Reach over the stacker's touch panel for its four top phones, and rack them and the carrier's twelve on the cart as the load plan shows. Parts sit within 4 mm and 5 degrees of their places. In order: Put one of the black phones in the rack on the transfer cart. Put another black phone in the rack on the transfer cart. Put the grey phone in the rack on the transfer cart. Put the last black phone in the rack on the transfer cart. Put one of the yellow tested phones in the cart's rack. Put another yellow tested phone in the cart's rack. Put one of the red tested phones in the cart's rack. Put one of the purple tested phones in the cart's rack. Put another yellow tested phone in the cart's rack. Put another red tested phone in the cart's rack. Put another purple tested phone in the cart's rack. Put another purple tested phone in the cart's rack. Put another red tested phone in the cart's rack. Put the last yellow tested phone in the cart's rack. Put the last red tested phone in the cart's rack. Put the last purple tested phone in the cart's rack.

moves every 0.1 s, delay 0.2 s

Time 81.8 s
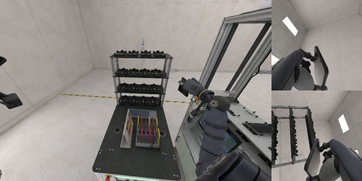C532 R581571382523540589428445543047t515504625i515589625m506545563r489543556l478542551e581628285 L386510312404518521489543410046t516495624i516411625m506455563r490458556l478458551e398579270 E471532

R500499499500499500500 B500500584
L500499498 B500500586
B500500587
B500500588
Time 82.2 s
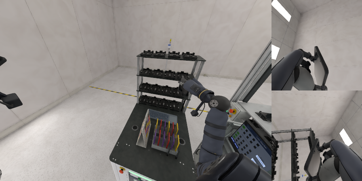C532 R581571382522540589428445543047t515504625i515589625m506545563r489543556l478542551e581628285 L386510312404518521489543410046t516495624i516411625m506455563r490458556l478458551e398579270 E471532

B500500588
B500500588
B500500587
B500500586
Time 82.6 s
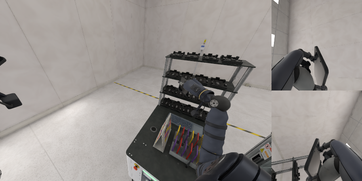C532 R581571382522540589428446543047t515504625i515589625m506545563r489543556l478542551e581628285 L386510311404518521489543410046t516495624i516411625m506455563r490458556l478458551e398579270 E471532

B500500585
B500500584
B500500582
B500500579
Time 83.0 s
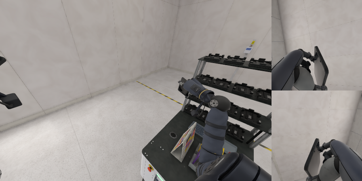C532 R581571382522540589428446543047t515504625i515589625m506545563r489543556l478542551e581628285 L386510311404518521489543410046t516495624i516411625m506455563r490458556l478458551e398579270 E471532

B500500576
B500500573
B500500570
B500500566
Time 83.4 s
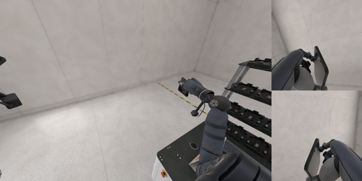C532 R581571382522540589428446543047t515504625i515589625m506545563r489543556l478542551e581628285 L386510311404518521489543410046t516495624i516411625m506455563r490458556l478458551e398579270 E471532

B500500562
B500500558
L501500500 B500500554
R501499498 B500500549
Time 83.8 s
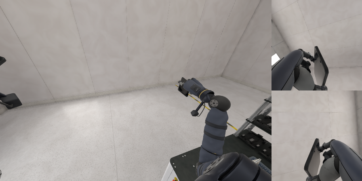C532 R581571382522540589428446543047t515504625i515589625m506545563r489543556l478542551e581628285 L386510311404518521489543410046t516495624i516411625m506455563r490458556l478458551e397579269 E471532

B500500544
R501500499 B500500538
R501500499 B500500533
B500500528
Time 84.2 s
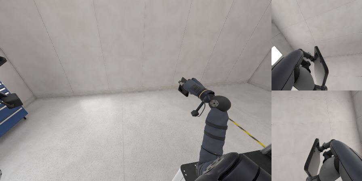C531 R581571382522540589428445543047t515504625i515589625m506545563r489543556l478542551e580628286 L386510312404518521489543410046t516495624i516411625m506455563r490458556l478458551e397579268 E471532

R501499499 L501499500 B500500523
B500500517
R502499499500501500500 L502499500 B500500511
hold
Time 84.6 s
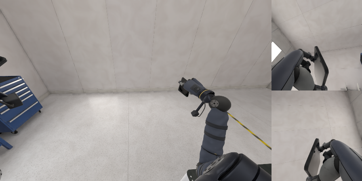C531 R581571382522540589428446543047t515504625i515589625m506545563r489543556l478542551e580628286 L386510312404518521489543410046t516495624i516411625m506455563r490458556l478458551e397579268 E471532

hold
hold
hold
hold
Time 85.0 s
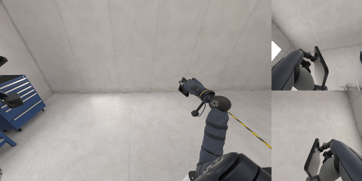C532 R582571382523540589428446543047t515504625i515589625m506545563r489543556l478542551e579628287 L387510312404518521489543410046t516495624i516411625m506455563r490458556l478458551e396579267 E471532

hold
Lt500473498i501527497r500499500
B503500497
B507500493
B511500487
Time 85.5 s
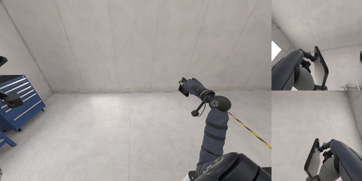C531 R582571382523540589428446543047t515504625i515589625m506545563r489543556l478542551e579628287 L387510312404518521489543410046t515495624i516411625m506455563r490458556l478458551e396579267 E471532

B515500482
B519500477
R501500501 L500500502 B524499472
R501500500 B528499467
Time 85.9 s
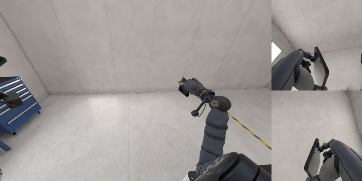C531 R582571382523540589428445543047t515504625i515589625m506545563r489543556l478542551e579628287 L387510312404518521489543411047t515496625i515412625m506455563r490457556l478458551e396579268 E471532

R501500500 B532499464
B535499460
L500500501 B539498454
B543498450
